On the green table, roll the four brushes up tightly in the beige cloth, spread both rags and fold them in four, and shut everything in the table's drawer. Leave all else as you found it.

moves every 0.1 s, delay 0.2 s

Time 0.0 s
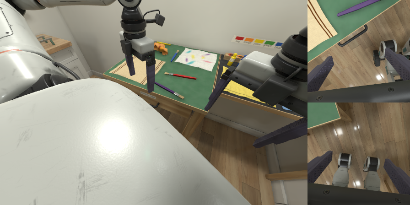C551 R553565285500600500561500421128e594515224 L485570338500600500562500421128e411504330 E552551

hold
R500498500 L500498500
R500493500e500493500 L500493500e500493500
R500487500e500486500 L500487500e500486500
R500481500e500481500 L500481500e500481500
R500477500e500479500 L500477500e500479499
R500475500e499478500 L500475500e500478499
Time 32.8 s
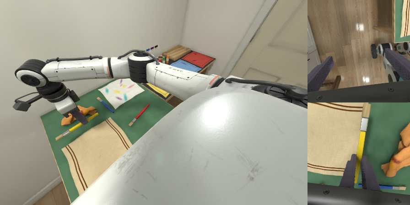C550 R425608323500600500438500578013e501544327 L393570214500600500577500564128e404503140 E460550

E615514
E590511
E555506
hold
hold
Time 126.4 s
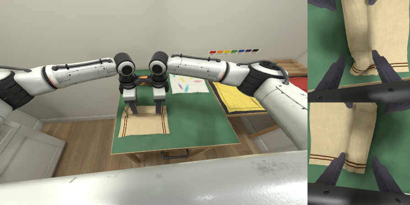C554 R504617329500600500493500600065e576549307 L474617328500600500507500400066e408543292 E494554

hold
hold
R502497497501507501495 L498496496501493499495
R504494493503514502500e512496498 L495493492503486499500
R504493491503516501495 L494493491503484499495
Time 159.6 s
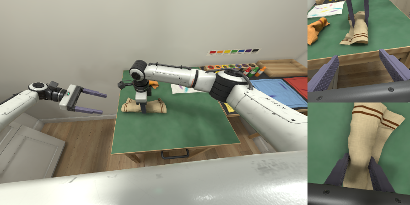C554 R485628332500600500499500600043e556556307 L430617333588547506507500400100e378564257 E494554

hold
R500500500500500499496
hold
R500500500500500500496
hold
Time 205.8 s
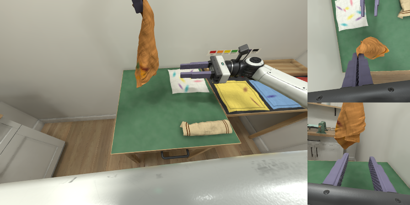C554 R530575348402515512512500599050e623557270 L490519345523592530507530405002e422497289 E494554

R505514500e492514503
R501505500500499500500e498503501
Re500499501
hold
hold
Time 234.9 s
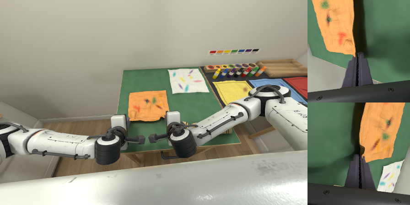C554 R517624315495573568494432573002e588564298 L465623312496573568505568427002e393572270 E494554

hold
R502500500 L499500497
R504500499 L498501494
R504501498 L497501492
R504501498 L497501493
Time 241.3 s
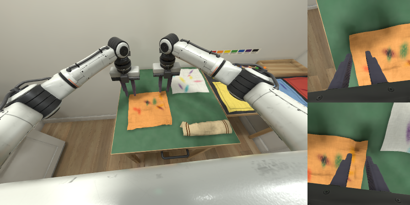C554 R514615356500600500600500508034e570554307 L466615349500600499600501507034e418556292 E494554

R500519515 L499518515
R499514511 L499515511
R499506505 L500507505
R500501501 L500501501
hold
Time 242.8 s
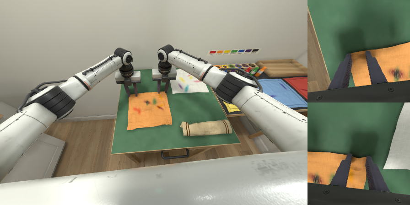C554 R513629364500600501600499507034e562558307 L466629358499600500600500507034e426559293 E494554

hold
R499500500500500500497 L501501500500500500497
R497500500 L503501500
R496501500 L504501500
R497501500 L503501501500500500497
R499500500500500500497
L501501500500500500497
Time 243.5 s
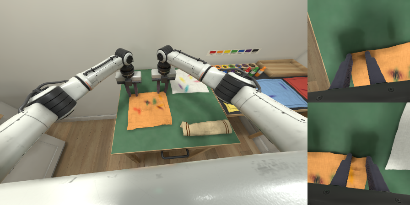C554 R512629364500600501600500507031e561558307 L466629358500600500600500507031e427559294 E494554

R500500501500500500497
L500501500499500500497
R500501500500500500497
R500501500 L500501500500500500500
hold
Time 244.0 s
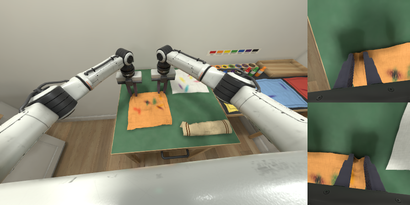C554 R512629364500600501600500507022e561558307 L467629358500600500600500507022e428559294 E494554

hold
R499500500500500500497 L501501500500500500497
R498500500 L502501500
R497501500500500500497 L503501500500500500497
R497501500 L503501500
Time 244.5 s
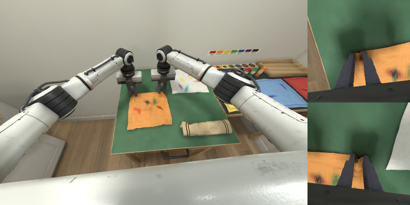C554 R512629364500600501600500507019e561558307 L467629358500600500600500507019e428559294 E494554

R498500500500500500497 L502501501500500500497
hold
hold
L500501500
hold
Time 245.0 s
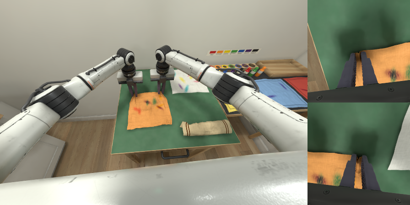C554 R511629364500600501600500507013e560558307 L468629358500600500600500507013e429559294 E494554

R500501500500500500497 L500501500500500500497
R499501500 L501501500
R498500500500500500497 L502501500500500500497
R497500500 L503501500
R497501500500500500497 L503501501500500500497
hold
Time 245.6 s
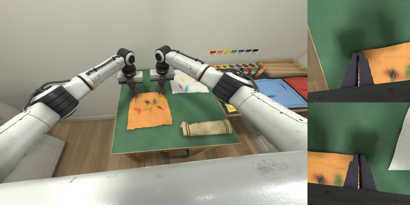C554 R510629363500600501600500507004e559558307 L469629358500600500600500507004e429559294 E494554

hold
L501501500
hold
R500499500500500500507 L501499499500500500507
R500490497502500500500 L501490497502500500500e488496499
R501480493505500501500 L501480493505500500500
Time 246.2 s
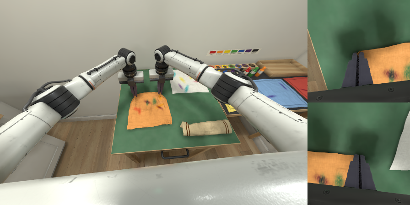C554 R510629363500600501600500507002e559558307 L469629358499600500600501507003e429559294 E494554

R501476489506500501500 L500477490506500500500
R501479487506500500500e523496499 L500479488506500500500
R502483486507500500500 L501482486507500500500
R502484484508500501500 L501484482508500501500
R502485480509500501500 L501485479509500501500
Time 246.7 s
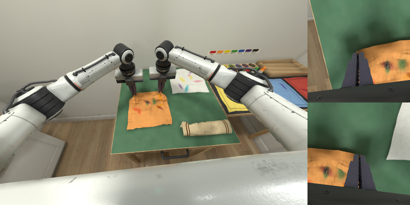C554 R510617357500599513600499507003e572556306 L470617352499599513600500507003e417558291 E494554

R502486477509500501500 L502486477509500501500
R502488475509500500500 L502488476509500501500
R502490475509500500500 L502490475509500500500
R501493476509499501500 L502492475509500500500
R502496477509499501500 L502495477509500501500
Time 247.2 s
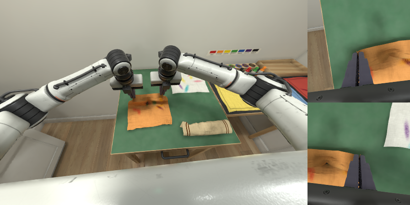C554 R511610346498595530600500507003e582558303 L470610341498596529600500507003e408560287 E494554

R502500478508500500500 L502500478508500501500
R502503479508500500500 L501503479508500501500
R502506479509500500500e506506494 L501506479509500501500e494506492
R502508479509500501500 L502508479509500501500
R501510479508500501500 L502510479508500501500
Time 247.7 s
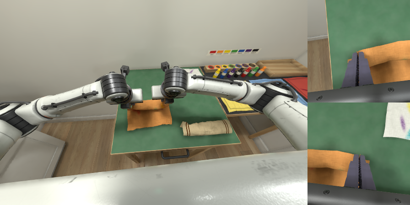C554 R512610333497588548600500508003e589562299 L471610327497588548600500507003e401565281 E494554

R502511480508500500500 L501511480508500501500
R502511481508500500500 L501511480508500501500
R502512481508500500500 L502512480508500501500
R502514481507500500500 L502513481507500500500
R501515481506500501500e497512494 L502514481506500500500
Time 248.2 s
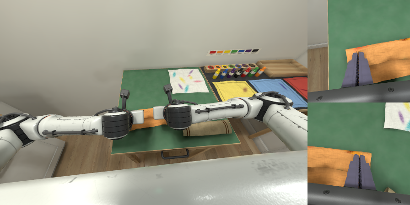C554 R513616322496579561600499508003e590569294 L472616315495579561600501507003e401572276 E494554

R501516481505500501500 L501516481505500501500
R501515483504500500500 L501516483504500501500e502510494
R501510490502500500500 L501510490
L500504497500500500500
hold
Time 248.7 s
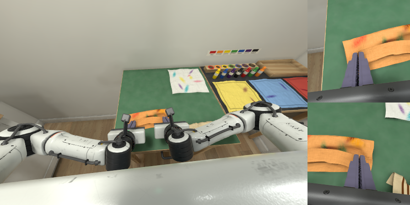C554 R514624313495573568600500508003e588576291 L473623306495573568600500507003e402578273 E494554

hold
hold
R500493505502500500500 L500492503502500500500
R499485510505500500500 L499485507505500500500
R498482512505500500500 L499482509505500500500
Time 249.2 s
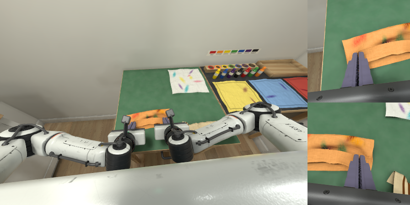C554 R514623313495572569600500508003e589575291 L473622307495573569600500507003e402578273 E494554

R498482513505500500500 L499482510505500501500
R499482515505500501500 L500482513505500501500
R499483516505500501500 L499482514505500500500
R498482517505500500500e499489507 L499483514505500500500e498491508
R498481518505500500500e499488508 L499482516506500500500e499489508
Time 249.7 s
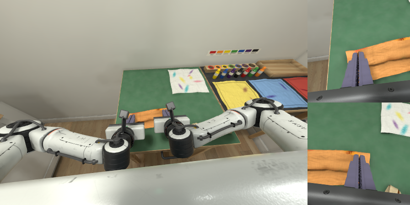C554 R513613321494565575600500508003e588572293 L472612313495566575600500507003e402575275 E494554

R498480522506500501500e501487507 L499480521506500501500
R498479525507500501500e502488506 L498478524506500501500
R498481523506500500500 L498481523506500500500
R499486517506500500500 L498487518506500500500
R500498504 L500498505504500500500
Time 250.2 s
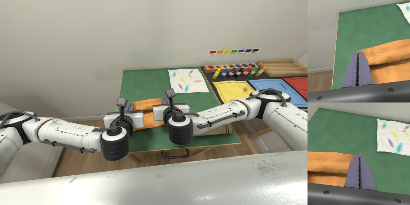C554 R512603332494557582600500507003e588566297 L472602323494558581600500507003e402569279 E494554

R501510491 L501510491
R501517484 L502517483
R501521481 L501521481
R501521483 L501521483e502510494
R501519486 L501519486e502508495
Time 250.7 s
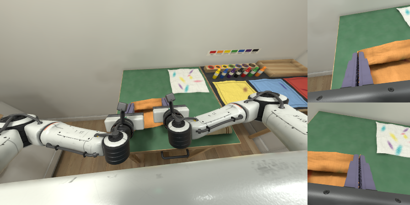C554 R512607329494554584600500507003e588570295 L472607320494554584600500507003e402573276 E494554

R501518489 L501518489e502508495
R501518490 L501518490
R501518491e499507496 L501517491
R501516492e498506496 L501516492
R500510495e499504498 L500510495
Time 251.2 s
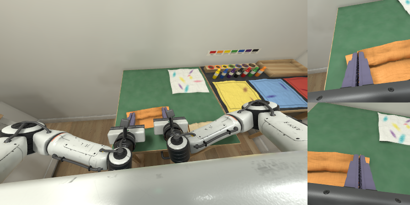C554 R513617323494554584600500507003e587575292 L472617314494554584600500507003e403578273 E494554

hold
hold
hold
R502499500500500500510 L499500500500500500510
R503498499 L499499500
R502498499 L499499499
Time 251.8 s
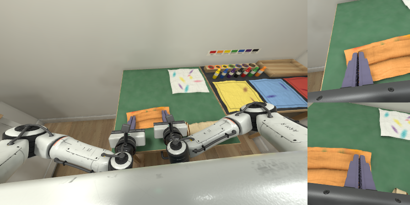C554 R513620321494554584600500507003e587576291 L472619313494554584600500507003e403579272 E494554

hold
R501500500
hold
hold
hold
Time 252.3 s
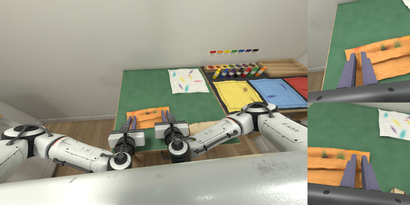C554 R514619321494554584600500507013e588576291 L472619312494554584600500507013e403578272 E494554

hold
R502500494495500500517 L499500495495500500517
R504500489489500499500 L497499490489500499500
R505499488487500499500 L496499488487500499500
R504498488487500499500 L497499488487500499500
R504496488486500499500e503491504 L498496489486500499500e497492504
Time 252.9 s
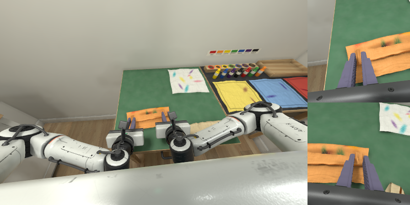C554 R515619317494565576600500508029e590574291 L471619309495565576600500507027e401577272 E494554

R503494489485500499500 L499493489484500499500e498490506
R502491490484500499500 L499491489484500499500e499491506
R502489490485500498500 L499489489485500499500
R501492493490500499500 L500493493491500500500
L501498498497500500500
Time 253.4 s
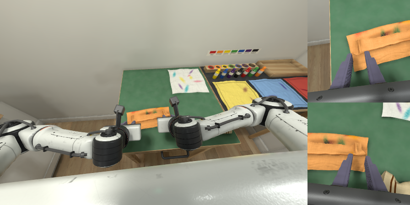C554 R517615311496583555600500508030e592569293 L470615303496584555600500507030e399573274 E494554

L500500500
hold
R500500501499500500496 L500500502499500500496
R498499508495500499500 L500499509494500500500
R495498515490500499500 L500498516490500500500
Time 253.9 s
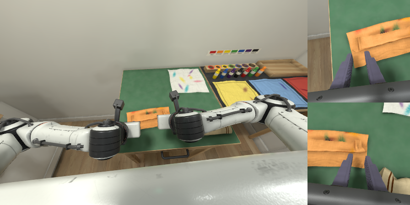C554 R517614311496586552600500508030e592569294 L470614302496586552600500507030e400573275 E494554

R494498517487500499500 L501498518488500499500e498483510
R494498516487500499496 L501498518487500499496e498478513
R495498516488500499500 L500498517487500499500e500484510
R495499516488500499496 L500499516487500498496e503491507
R496499515487500499500 L500499515487500499500e505492508
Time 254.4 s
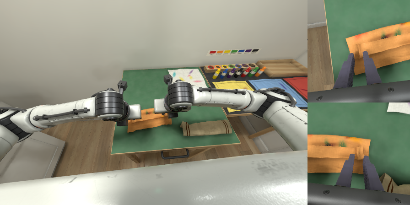C554 R514613319498595531600499508022e589564297 L470613312497595531600501507022e400565280 E494554

R498501514487500499496 L500500515488500499496
R499504515489500500500 L500504515489500499500
R498509516491500500496 L499510515490500499496
R499514514491500499500 L499514513491500499500
R499516510492500499497 L499516510492500499497
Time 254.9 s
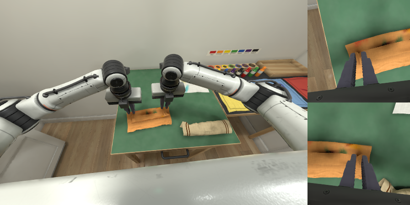C554 R513615328500600509600500508009e584562301 L470615320499600508600500507010e404562284 E494554

R500515505495501500500 L500515505
R500514501499500500497 L500514500499500500497
R501511499 L500512498
R500509498 L500510498
R501507495 L500507496
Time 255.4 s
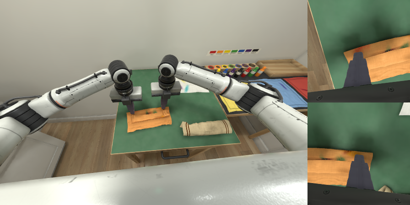C554 R513623330500600500600500508000e581564301 L470623322500600500600500507000e406565284 E494554

R501504492 L500504492
R501502489 L500501489
R501502487 L500501487
R501501487 L501500487
R501500488 L501500487
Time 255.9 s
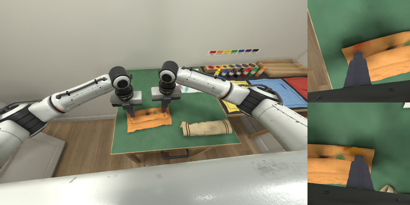C554 R513625325500600501600500508000e583567299 L470625318500600500600500507000e404567282 E494554

R502500488 L501500487
R502499487 L500500487
R502499486 L500499487
R502499487 L501498488
R501499493 L501499493
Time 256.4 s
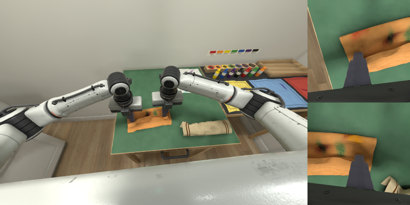C554 R514625318500600501600500508000e585568297 L470625310500600500600500507000e402568280 E494554

L500500498
R500500500
hold
R500500499 L500500499
R501500496 L500500496
R501501492 L500501492
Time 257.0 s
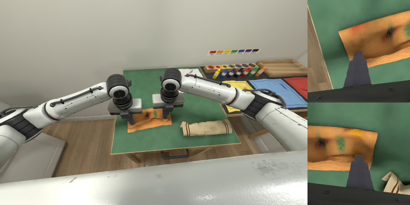C554 R514625316500600501600500508000e586568297 L471625309500600500600500507000e402568280 E494554

R501501491 L501501490
R501501491 L500501490
R502501491 L500501491
R502501491 L500501491
R502501492e503499499 L501500491
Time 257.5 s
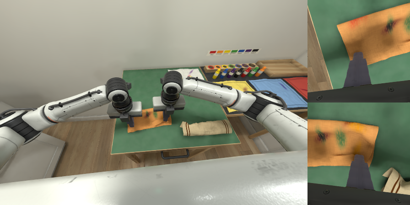C554 R515625313500600501600500508000e587569296 L471625304500600500600500507000e401569278 E494554

R502501492e504498499 L500500491
R502500491 L500501491
R502500491 L500501491
R502501492 L500501492
R502501493 L500501493
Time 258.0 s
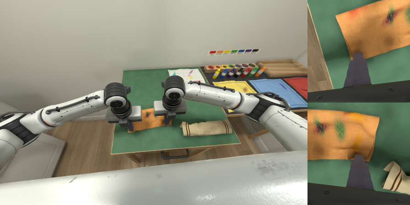C554 R516626307500600501600500508000e589570294 L471626299500600500600500507000e400571277 E494554

R501500495 L500500495
hold
hold
hold
R503492501 L499492502e499492505
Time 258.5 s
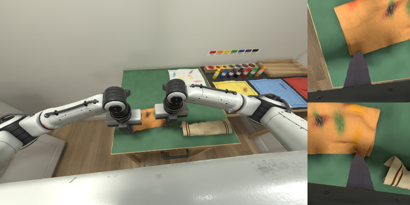C554 R517626305500600501600500508000e590570294 L471626296500600500600500507000e400571276 E494554

R506483501e506486505 L499483503e497484509
R509480500e510479507 L499480504e497479511
R511480501e511482504 L499480505e497476512
R514479504e513482501 L499479507e498476511
R517478507e516476501 L500478509e500479509
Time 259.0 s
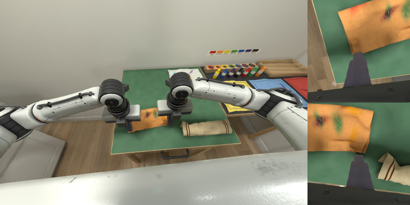C554 R520617305500600501600500508000e594563296 L470617298500600500600500507000e398562281 E494554

R521478511e519476498 L500478511e501479509
R522479513e518482495 L500479512e500477509
R514487509 L500487507e500485505
L499496502
R500500500
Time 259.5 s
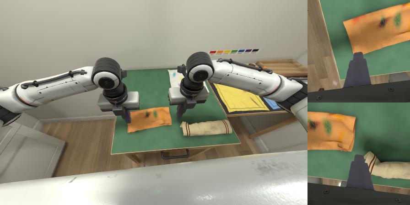C554 R530607310500600501600500508000e601554295 L470607303500600500600500507000e398552285 E494554

hold
R503500502500500500534 L504500501500500500540
R520498511 L520501507500499501500
R538496520 L537501513500498501500
R545496524 L545501515500498501500
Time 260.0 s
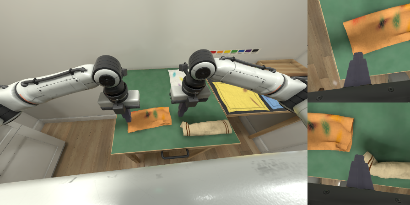C554 R534606312500600501600499508010e606552293 L474607305500600500600500507000e403551287 E494554

R543497523 L543502514500498501500
R539497523 L539503512500498501500
R537497524 L537504512501498501500
R535498523 L534504512501498501500
R532499522 L531504510500498501500
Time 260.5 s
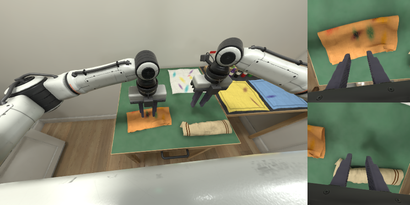C554 R557604325500600500600500508034e618547282 L496608312496600499599504511040e426552296 E494554

R529499522 L527505509500498500500
R526499522 L524506508501498500500e525496502
R523500521 L521509507501499501500
R522502521 L519511507
R520503521 L517515506500500501500
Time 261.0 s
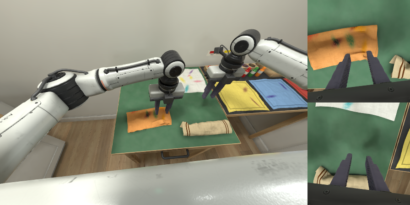C554 R573604337500600500600500508034e620546280 L511612317494600499599506515040e443550297 E494554

R517504520 L515518505500500502500
R515504520e496496506 L513521504
R512505518e495497507 L511521503500500501500
R507503511 L506513501
hold
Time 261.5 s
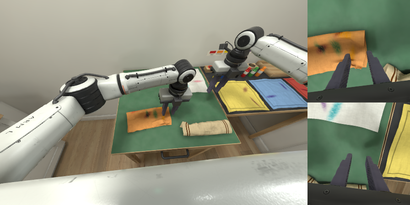C554 R581606347500600500600500508034e619545282 L518621319491600498599509515040e452552296 E494554

hold
hold
R500500500 L500503500
L500507500
L499509500
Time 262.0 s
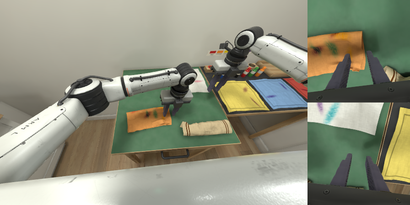C554 R582606349500600501600500508034e618545283 L520623319491600498599509515040e455554295 E494554

L499508499
L500508499
L500507499
L500504499
L500502500
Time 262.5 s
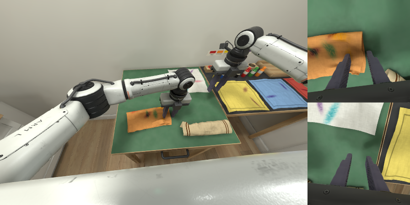C554 R582606349500600501600500508034e618545283 L519627319491600498598509515040e455556294 E494554

hold
L500500500
L500500500500500500497
L499500500
L498500500
L497500499
hold
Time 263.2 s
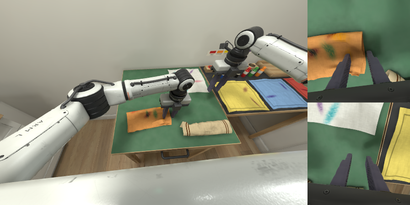C554 R582606349500600501600500508034e618545283 L519628319491600498598509515040e455556294 E494554

L498500500500500500497
L498500500
L499500500500500500497
hold
L500500500500500500497
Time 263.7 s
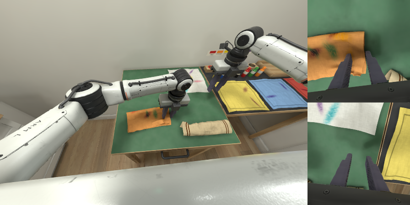C554 R582606349500600501600500508034e618545283 L518628319491600499599509515031e453557294 E494554

hold
hold
L498500500500500500497
L497500499
L497501499500500500497
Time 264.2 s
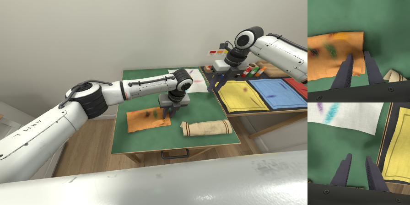C554 R582606349500600501600500508034e618545283 L518628319491600499599509515025e453557294 E494554

L497501500
L498500500500500500497
hold
L500500500500500500497
hold
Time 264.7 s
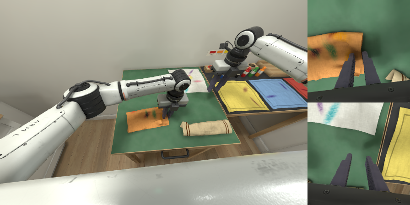C554 R582606349500600501600500508034e618545283 L516628319491600499599509515019e452557294 E494554

hold
L499500500500500500497
L498500499
L497500499500500500497
L497501500
